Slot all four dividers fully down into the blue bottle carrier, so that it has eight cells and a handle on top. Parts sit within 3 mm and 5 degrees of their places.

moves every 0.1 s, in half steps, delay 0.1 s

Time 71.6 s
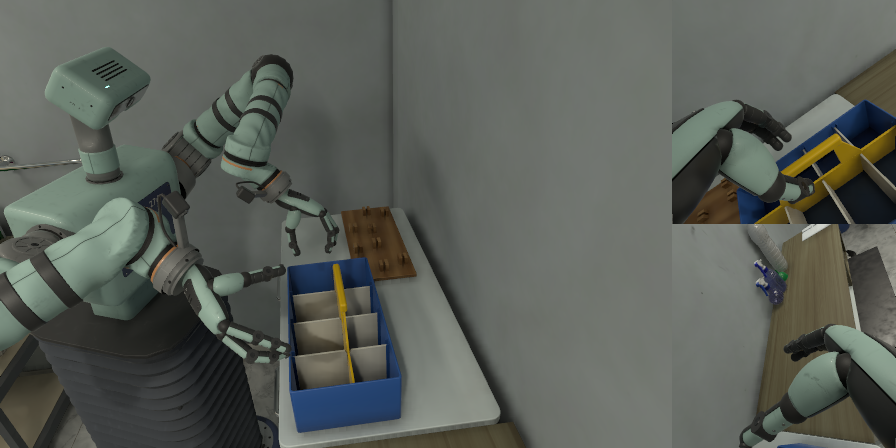C531 R477588351593528523507549413081t513490603i518589604m503590605e376583322 L480612418503597474400500491044t512489605i518433605m503432605e460551500

L492496502
hold
hold
hold
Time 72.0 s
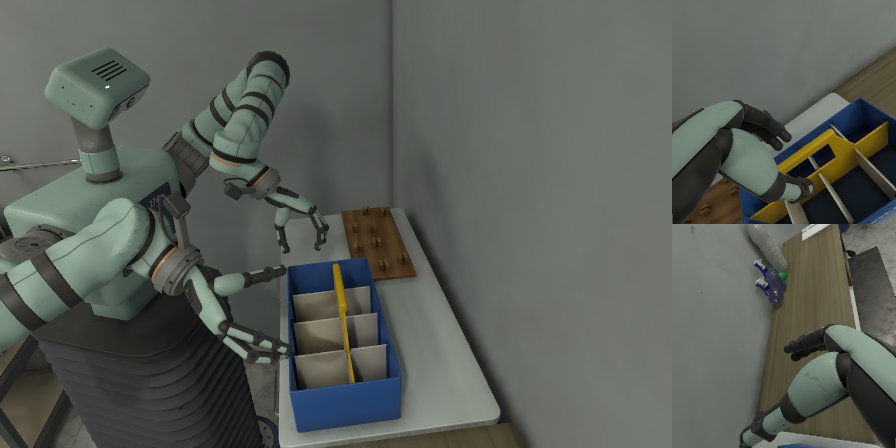C531 R477589351593528523507549413081t513490603i518589604m503590605e376584322 L477610418502597474400500491044t512489605i518433605m503432605e459550500

hold
hold
hold
hold
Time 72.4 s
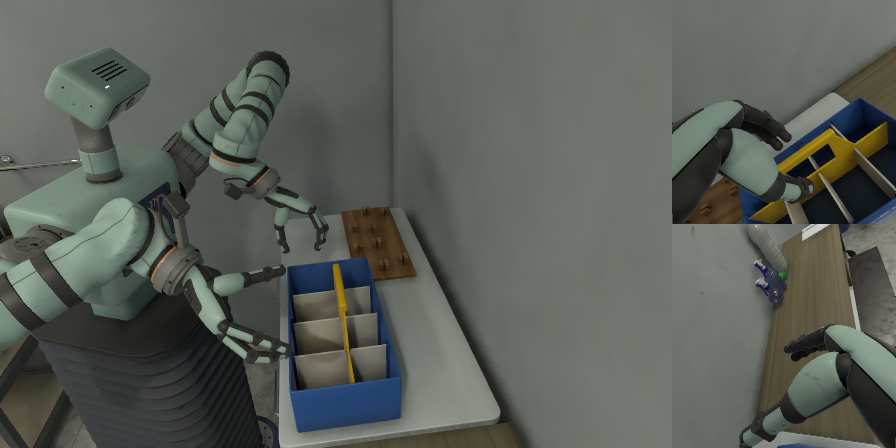C531 R477588351593528523507549413081t513490603i518589604m503590605e376583322 L477610418502597474400500491044t512489605i518433605m503432605e459550500

hold
hold
hold
hold
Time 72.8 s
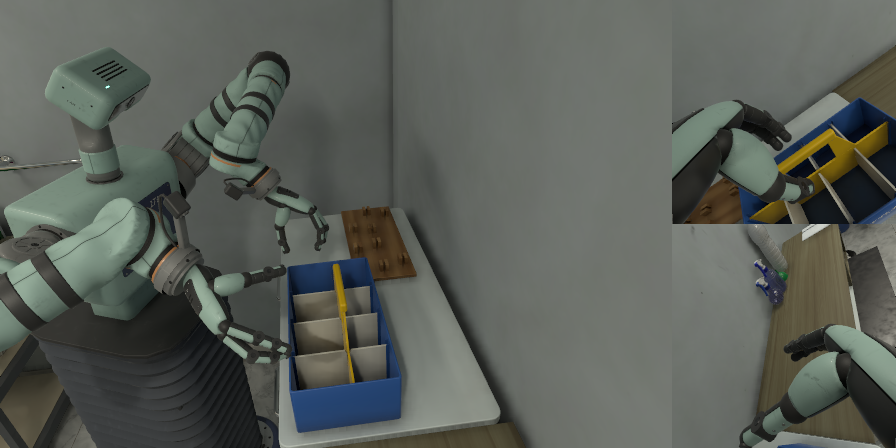C531 R477589351593528523507549413081t513490603i518589604m503590605e376584322 L477610418502597474400500491044t512489605i518433605m503432605e459550500

hold
hold
hold
hold
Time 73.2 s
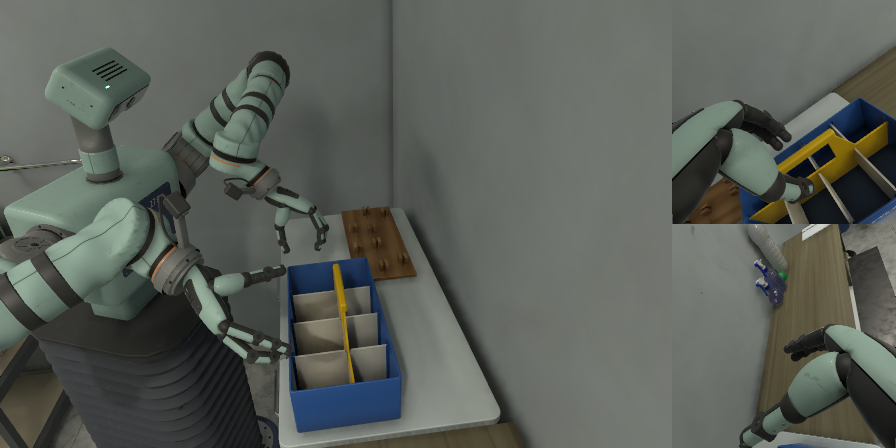C531 R477589351593528523507549413081t513490603i518589604m503590605e376584322 L477610418502597474400500491044t512489605i518433605m503432605e459550500

done
